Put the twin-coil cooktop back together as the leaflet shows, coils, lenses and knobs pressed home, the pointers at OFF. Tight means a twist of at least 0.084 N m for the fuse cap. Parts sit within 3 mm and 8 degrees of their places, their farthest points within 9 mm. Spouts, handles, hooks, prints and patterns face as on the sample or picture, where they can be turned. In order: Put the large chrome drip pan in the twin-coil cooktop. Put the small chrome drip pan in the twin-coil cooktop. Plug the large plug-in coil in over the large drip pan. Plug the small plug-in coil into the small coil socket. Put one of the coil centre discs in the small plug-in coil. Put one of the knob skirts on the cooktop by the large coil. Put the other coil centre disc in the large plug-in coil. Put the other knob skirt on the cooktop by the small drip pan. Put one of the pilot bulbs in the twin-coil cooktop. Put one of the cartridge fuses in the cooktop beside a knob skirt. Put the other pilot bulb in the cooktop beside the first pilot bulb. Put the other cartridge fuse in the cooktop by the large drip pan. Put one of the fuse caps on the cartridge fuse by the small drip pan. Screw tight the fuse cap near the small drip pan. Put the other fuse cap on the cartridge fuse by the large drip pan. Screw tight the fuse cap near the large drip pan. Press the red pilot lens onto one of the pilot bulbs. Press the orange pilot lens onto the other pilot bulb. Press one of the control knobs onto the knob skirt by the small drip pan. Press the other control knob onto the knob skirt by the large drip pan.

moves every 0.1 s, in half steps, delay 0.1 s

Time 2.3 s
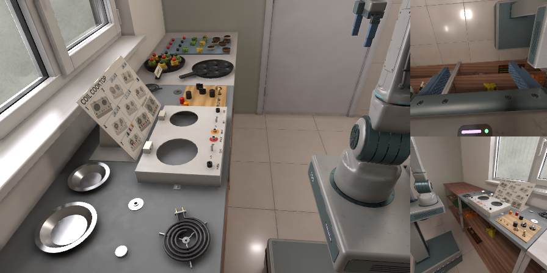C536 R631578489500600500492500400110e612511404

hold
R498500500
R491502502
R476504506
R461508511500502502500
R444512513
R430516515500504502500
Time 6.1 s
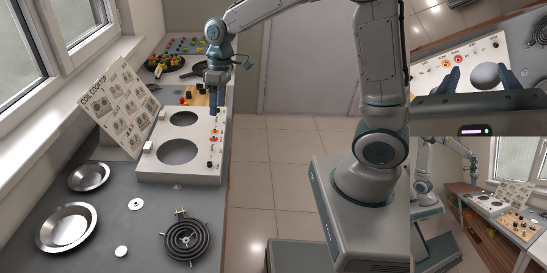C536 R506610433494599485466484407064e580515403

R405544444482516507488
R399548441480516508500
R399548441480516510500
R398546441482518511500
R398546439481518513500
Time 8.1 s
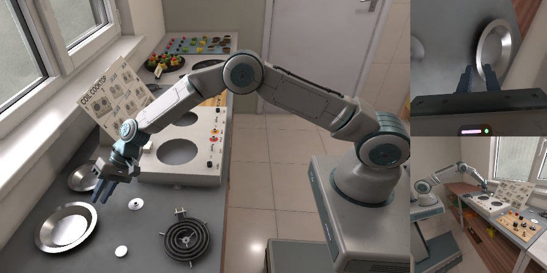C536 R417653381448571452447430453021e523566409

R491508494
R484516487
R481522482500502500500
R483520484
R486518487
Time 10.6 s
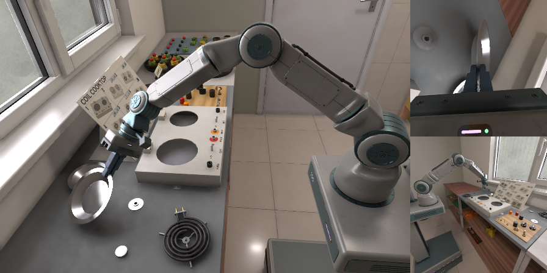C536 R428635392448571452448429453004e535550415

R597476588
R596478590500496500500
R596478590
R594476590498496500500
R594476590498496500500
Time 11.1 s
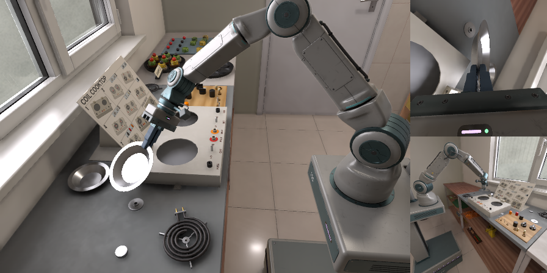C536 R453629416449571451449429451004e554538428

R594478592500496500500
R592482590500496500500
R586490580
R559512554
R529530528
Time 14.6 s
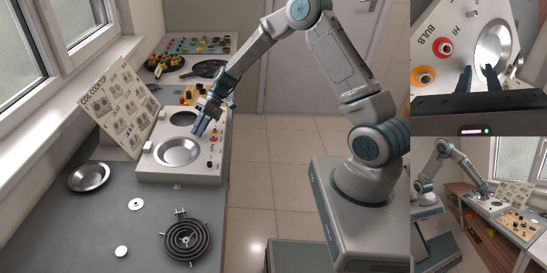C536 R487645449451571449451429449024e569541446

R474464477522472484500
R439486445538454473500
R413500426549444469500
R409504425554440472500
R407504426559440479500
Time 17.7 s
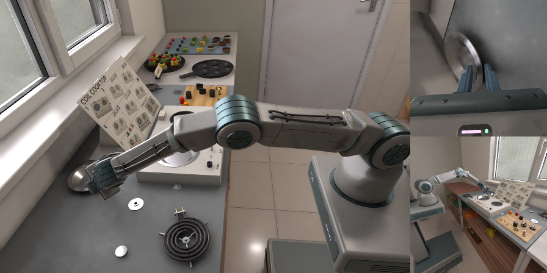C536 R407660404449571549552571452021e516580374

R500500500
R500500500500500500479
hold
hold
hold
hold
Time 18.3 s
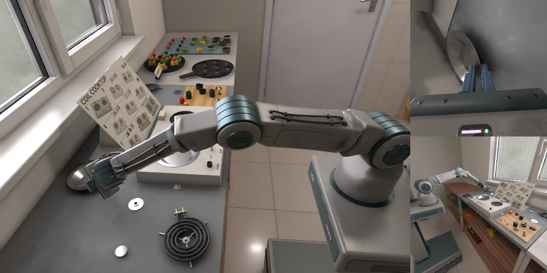C536 R406659405448570549551572453009e517580374

hold
R505484493497500495500
R510458490
R524430484495502495500
R542422482495506495500
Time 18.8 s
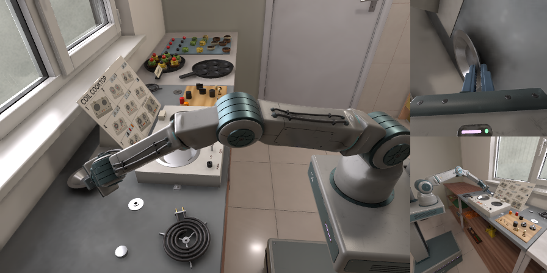C536 R407653404447569550550573453007e518576373

R570416485496510497500
R600420491498516498500
R618432501500520498500
R622442514500524500500
R618450542500530500500
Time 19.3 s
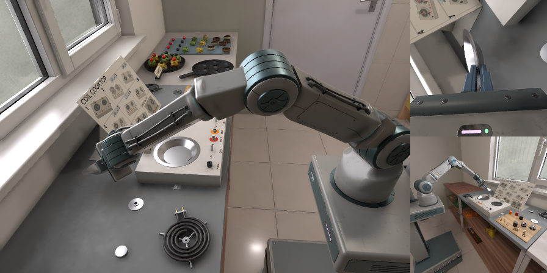C536 R427634401454571554547571447005e532551366

R611456567500534500500
R596468592500532498500
R583476608500530498500
R570488622500526500500
R561494626500520500500
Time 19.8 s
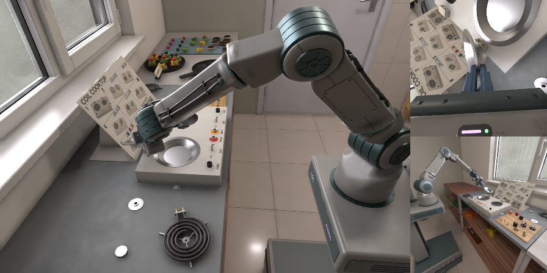C536 R454624419470571564531571436005e545536368

R554500627500516500500
R548502626500514500500
R544506627502510500500
R544508627502510500500
R543514623500510500500
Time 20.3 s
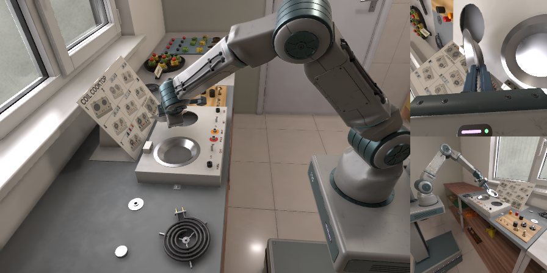C536 R468624453479571567521571432005e545534380

R537520609500508500500
R524532572500506500500
R512540533
R503528507
hold
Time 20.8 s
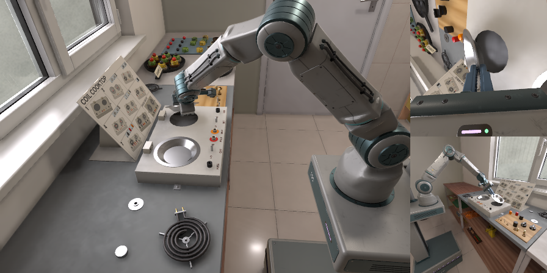C536 R476631476484571568517570431005e540538390

R500500500
hold
R500502500
R500512498
R501526496
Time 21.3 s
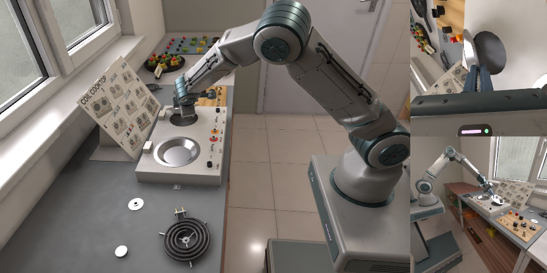C536 R476633476484571569517570431005e539539390

R500534492
R500536490
R502536490
R502542488
R502546488
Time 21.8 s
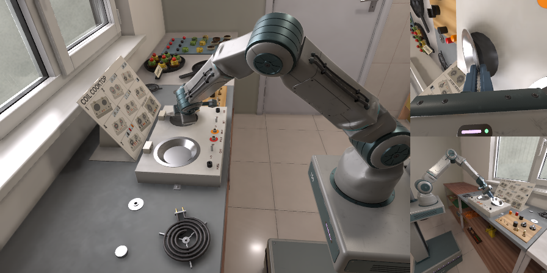C536 R476639474483569571516573433006e534544385

R504542491
R503530495
hold
hold
hold
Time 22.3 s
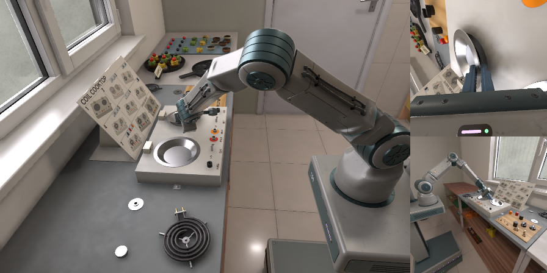C536 R476645473483568571516573434008e531549381

R502510498492500498510
R503508496
R505504495
R505494493494500499506
R505494485
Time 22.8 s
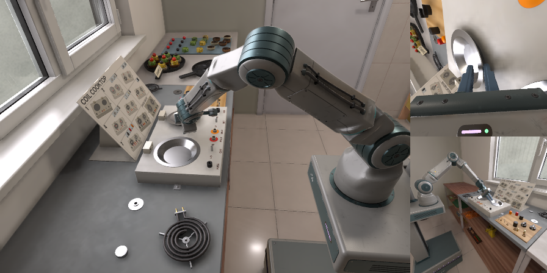C536 R476646472483570570517572432018e532548383

R503498482
R504498480
R505498483
hold
R501500496
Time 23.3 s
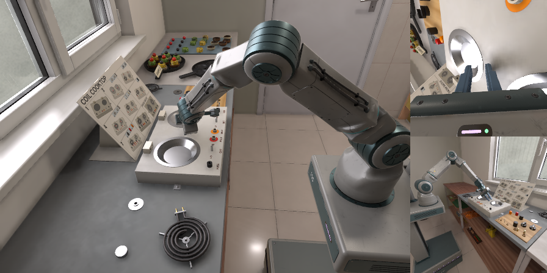C536 R477645468483571568517570431024e534545381

hold
hold
hold
R502480490
R505462473498500500500
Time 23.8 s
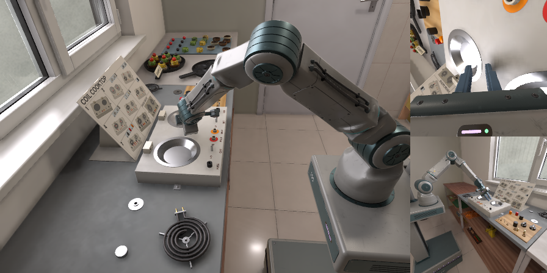C536 R477645467483571568517570431024e534545381

R509462436492500498500
R508476406487500495531
R505490383481500494500
R506498375477500493500
R507504373476502495500
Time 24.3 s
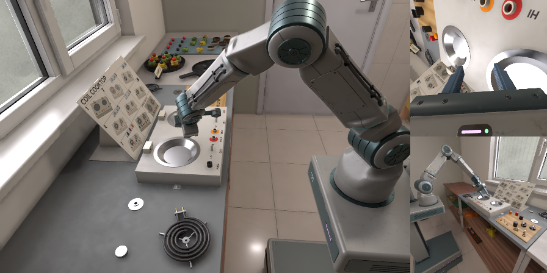C536 R479638449485577562519564425055e544535378

R507504371477502493500
R508504369475500493500
R507504371475500493500
R507504371474500495500
R506504369474500495500
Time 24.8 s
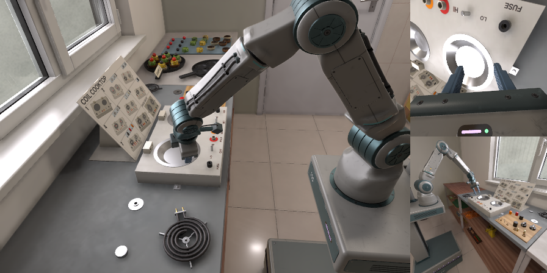C536 R481639415490589544521545413055e552528376

R507504371476500495500
R507508373477500493500
R507512371475500493500
R507514371475500493500
R507522373474500495500
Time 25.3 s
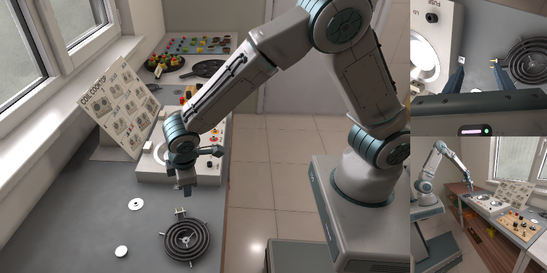C536 R483640381494597524523525406055e554527373

R506530375476500495500
R507540383477500493500
R506544397479500494500
R503544431484500497500
R501540465
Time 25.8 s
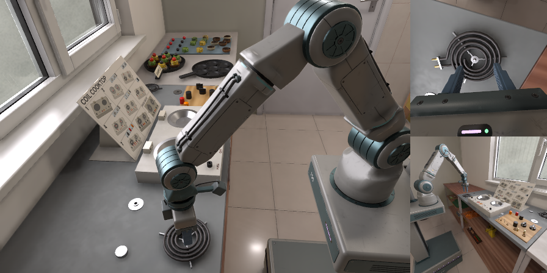C536 R485649349500600504524504403055e549533368

R500524488
R499508496498500500500
hold
hold
hold
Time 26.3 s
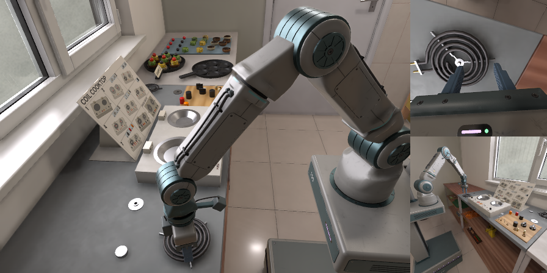C536 R485654344501600500524500403055e546536367

R502500502
R502508500
R504520499500498500500
R507530497
R504530499
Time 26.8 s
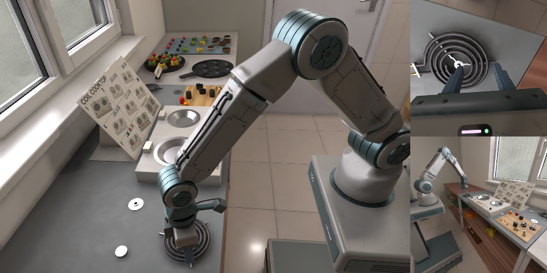C536 R486657344501600500524500403055e545536367

R502522500
hold
R500502500
hold
hold
R502500500500500500460
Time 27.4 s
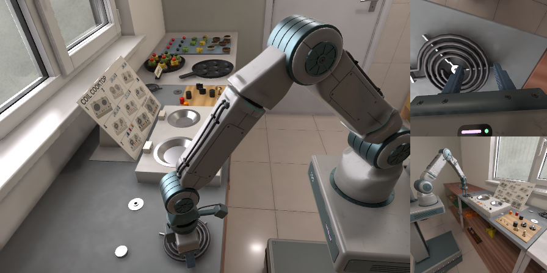C536 R486661344501600500524500403055e543538366

R502500500500500500460
R500500500500500500460
R500500502500500500490
R500500502500500500490
R500500500500500500490
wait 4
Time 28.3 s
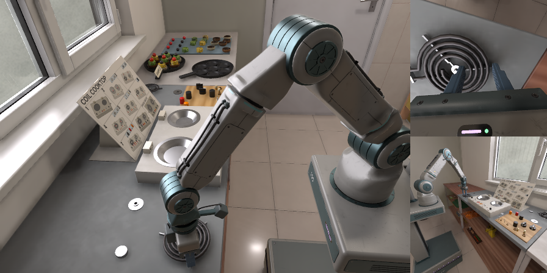C536 R486661344501600500524500403049e543538366

hold
R499476504500498500500
R500452510500494500500
R500430539500482502500
R502424570500468500500
R501430596500458500500
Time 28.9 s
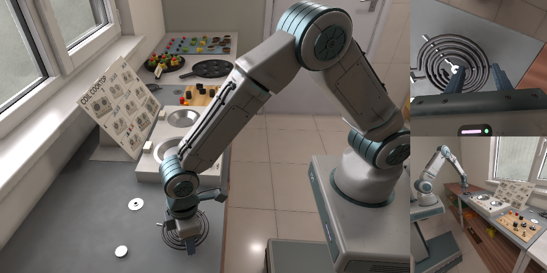C536 R487651349500600499533499406049e547534369

R502446613502454500500
R503464621502452500500
R502476623502450500500
R504488625502450500500
R504494625502452500500
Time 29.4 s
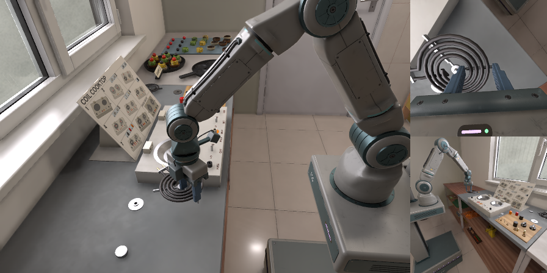C536 R487640380500600500570500429049e554526387

R503496627502452500500
R501496627502452500500
R501496627502454500500
R502498625502454500500
R503502619502454500500
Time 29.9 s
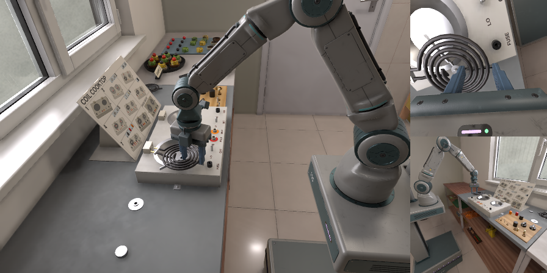C536 R488639413501600500594500465049e557526404

R501510606502460502500
R501524569502474502500
R500534531500488500500
R501524506500496500500
R500508500
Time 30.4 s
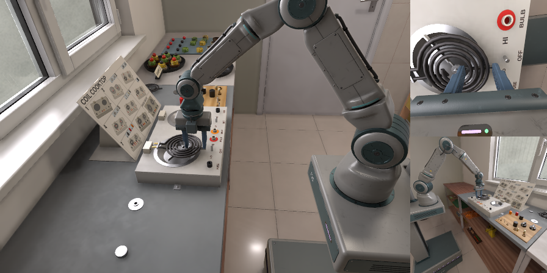C536 R488645432501600500599499489049e556531417

R500498500
hold
hold
R494502501500498502500e493504496
R487506502
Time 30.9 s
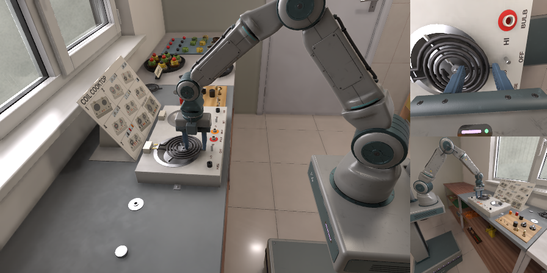C536 R488646432500600500599500489049e555532417

R484506501
R485502503
hold
hold
hold
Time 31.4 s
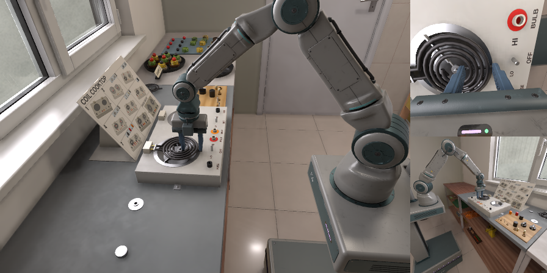C536 R485647432500600500599500490049e552534417

R490498500
R479498502
R475498501
R479498502
R483498503
R483498503
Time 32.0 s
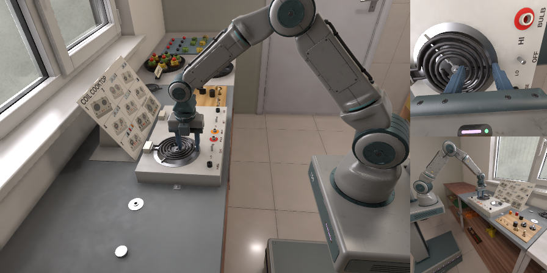C536 R482647433501600500599499490049e550535418

hold
R483498503500500502500
hold
R485498503
R494498501
R502498500
R504498499
hold
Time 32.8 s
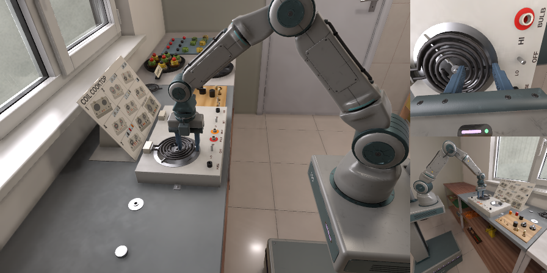C536 R482647433501600500599499490049e551535417

hold
R500500500500500502510
R498500500500500502505
hold
R500500500500500500500
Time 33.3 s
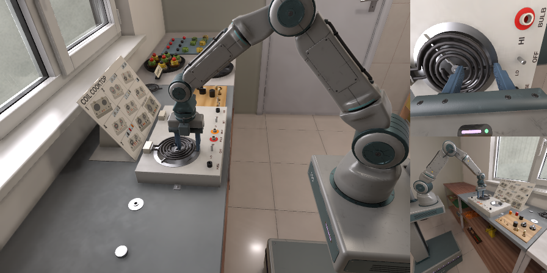C536 R482647432500600500599500490054e551535418

hold
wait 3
R500478500
R500456500
R500448500
R500454500
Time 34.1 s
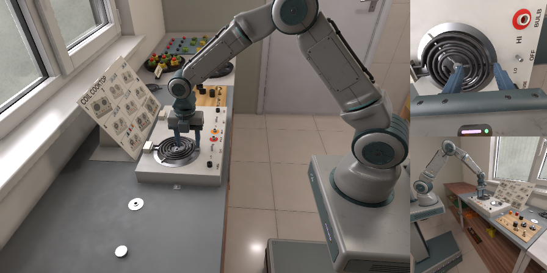C536 R482642433500600500599500490054e553533417

R500474500
R500490500
hold
hold
hold
B500500496
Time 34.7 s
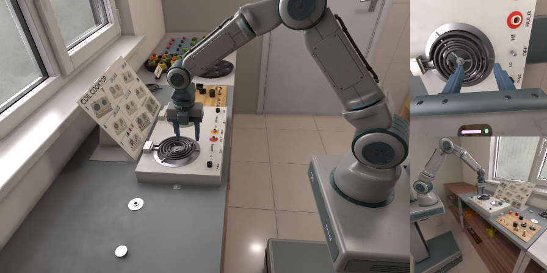C536 R482636433500600500599500490054e555531416

B500500489
B500500479
B500500470
R502500502 B500500461
B500500454
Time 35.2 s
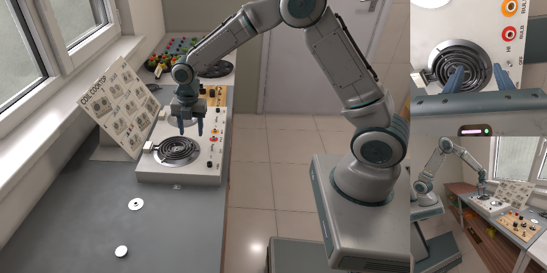C536 R485636441500600500599500484054e557531419

B500500448
B500500442
B500500436
B500500430
R502500502 B500500425
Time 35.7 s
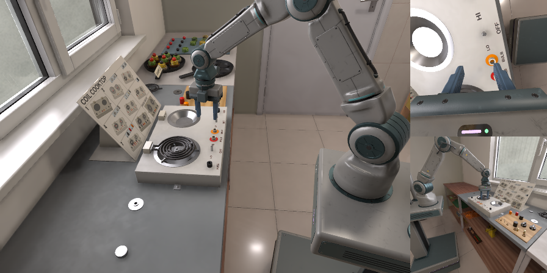C536 R500636469500600500593500464054e564531431

B500500421
B500500418
B500500415
B500500414
B500500413
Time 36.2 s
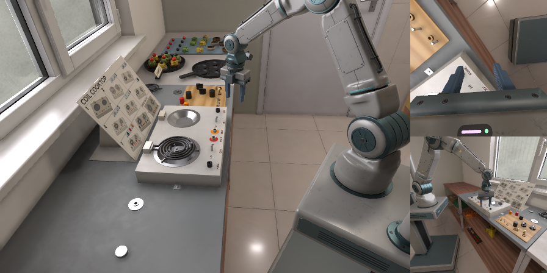C536 R530636501500600500579500438054e580531446

B500500414
B500500414
B500500416
B500500419
B500500423
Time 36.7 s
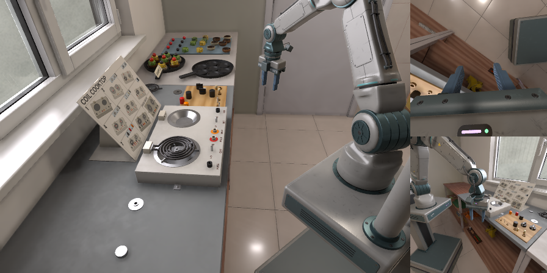C536 R569636524500600500556500417054e601531456

B500500428
B500500433
B500500439
B500500445
R498500500 B500500453
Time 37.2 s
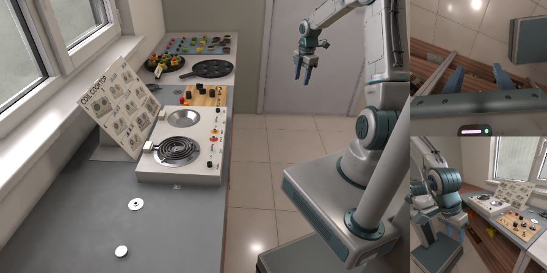C536 R605636533500600500534500406054e620531460

B500500460
B500500468
B500500476
R498498500 B500500485
R496498499 B500500493
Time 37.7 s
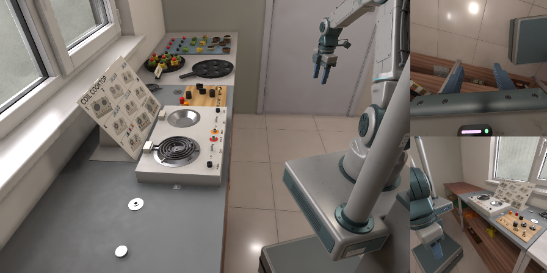C536 R624636534500600500522500402054e630531459

B505500495
B514500490
B527499481
R502504502 B539499471
R504502503 B549498465
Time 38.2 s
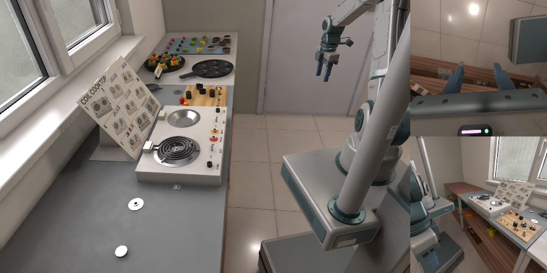C536 R628636541500600500517500402054e631531464

B557498460
B563497455
B566497453
B567497452
B566497455
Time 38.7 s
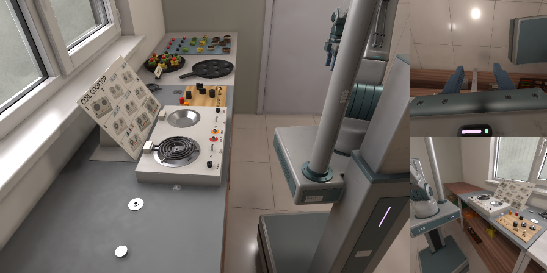C536 R649636569500600500501500400054e639531492

B562497457
B555498461
B547498467
B537499474
B526499482
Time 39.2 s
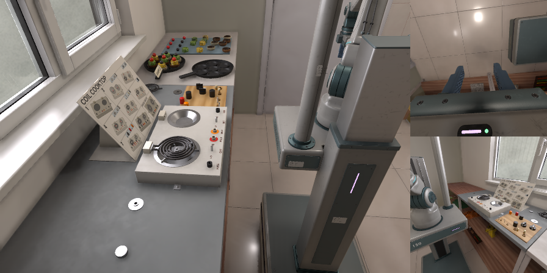C536 R671636593500600500487500401054e651531519

R496498497 B513500492
R496498497 B504500500
B500500507
B501500514
B504500521
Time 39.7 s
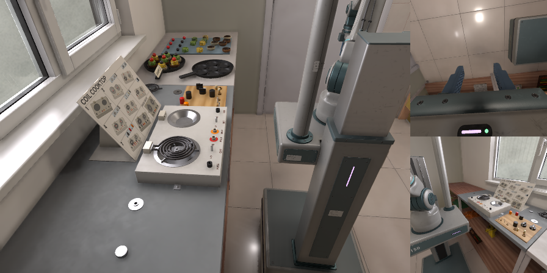C536 R673636597500600500486500401054e653531525

R498500502 B506500529
B507500536
B507500543
B508500549
B509500555
